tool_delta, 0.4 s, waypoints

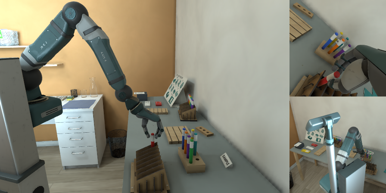R 26 383 748, 3 100 -1, 100 -3 -4, 20, tips 15 29 124, 24 64 126, 7 64 126. Base. Camera 534, -1 26 97, 100 2 0

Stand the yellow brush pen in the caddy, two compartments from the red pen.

R506534444501500499502t500500500i500501500m500501500 B500500500
